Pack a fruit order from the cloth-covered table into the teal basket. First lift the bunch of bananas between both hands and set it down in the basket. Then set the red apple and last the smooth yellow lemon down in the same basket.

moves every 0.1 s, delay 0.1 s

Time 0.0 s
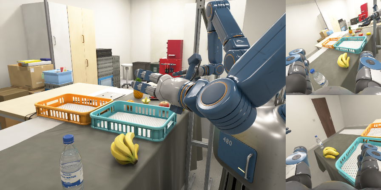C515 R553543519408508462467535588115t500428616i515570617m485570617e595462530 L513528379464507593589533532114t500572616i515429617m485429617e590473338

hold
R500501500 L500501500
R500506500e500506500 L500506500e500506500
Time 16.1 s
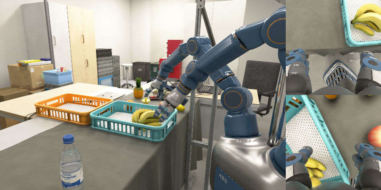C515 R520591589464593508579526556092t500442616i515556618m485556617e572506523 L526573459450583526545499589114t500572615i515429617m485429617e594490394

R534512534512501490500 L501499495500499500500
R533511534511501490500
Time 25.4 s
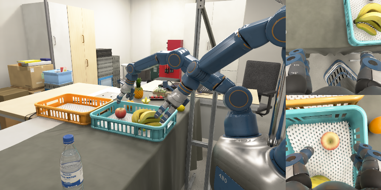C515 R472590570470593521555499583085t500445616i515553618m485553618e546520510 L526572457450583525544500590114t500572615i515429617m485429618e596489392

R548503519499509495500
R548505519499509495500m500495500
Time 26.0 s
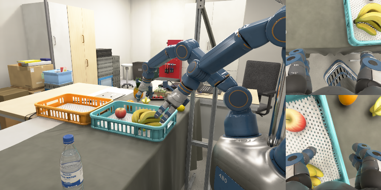C515 R504592582485596523570494571076t500451616i515550617m485549618e556510513 L526572457450583525544500590114t500572615i515429617m485429618e596489392

R548505518499509495500t500499500i500498500e513496509
R548505519499508494500m500499500e512498510
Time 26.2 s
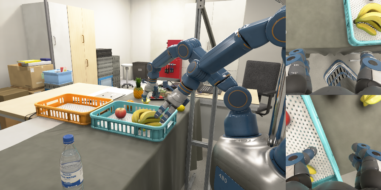C515 R515593586491597523575492566074t500452616i515549618m485548618e559509515 L526572457450583525544500590114t500572615i515429617m485429618e596489392

R549506519499508494500
R548505519499509495500
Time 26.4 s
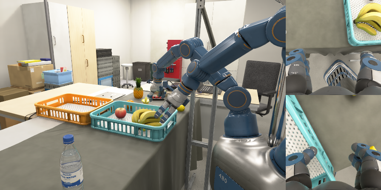C515 R528595591498597522579488560073t500452616i515548618m485548618e563508518 L526572457450583525544500590114t500572615i515429617m485429618e596489392

R548505518499509495500
R548505519499508494500
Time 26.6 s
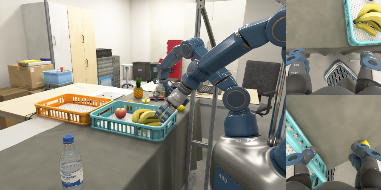C515 R536596594502598522582486556074t500452616i515548618m485548618e564509519 L526572457450583525544500590114t500572615i515429617m485429618e596489392

R548506519499508494500
R546505518499508495500
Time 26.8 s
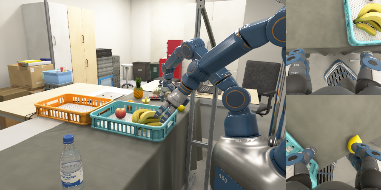C515 R547597599507598520584483551074t500451616i515548618m485548618e565510522 L526572457450583525544500590114t500572615i515429617m485429618e596489392

R543505516499508496500
R534503513499506496500
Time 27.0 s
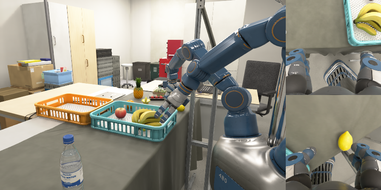C515 R558598603512597519587480546074t500451616i515548618m485548618e566511525 L526572457450583525544500590114t500572615i515429617m485429618e596489392

R523502509500504497500
R511501504
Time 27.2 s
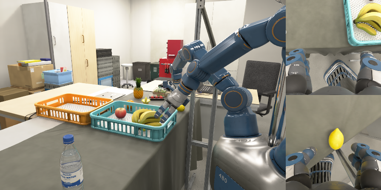C515 R565599606516597518588478541074t500451616i515548618m485548618e567513527 L526572457450583525544500590114t500572615i515429617m485429618e596489392

R504500501
hold
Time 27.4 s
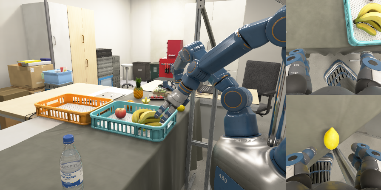C515 R568599607517597518589477540074t500451616i515548618m485548618e568514528 L526572457450583525544500590114t500572615i515429617m485429618e596489392

hold
R501507500502500499500
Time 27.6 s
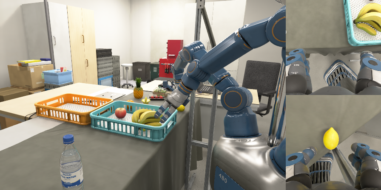C515 R568599607517597518589477540074t500451616i515548618m485548618e568514528 L526572457450583525544500590114t500572615i515429617m485429618e596489392

R502516501505500499500
R503524502506500499500
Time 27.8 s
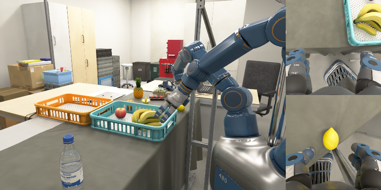C515 R569601607518597519589476540074t500451616i515548618m485548618e567514528 L526572457450583525544500590114t500572615i515429617m485429618e596489392

R504529501506500499500t500503500i500497500m500497500
R504528502504500499500t500505500i500495500m500495500
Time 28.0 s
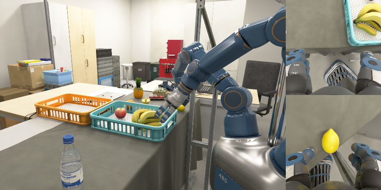C515 R569606607518596523588474538074t500451616i515548618m485548618e566516528 L526572457450583525544500590114t500572615i515429617m485429618e596489392

R502523503t500507500i500493500m500493500
R502518502t500511500i500489500m500488500
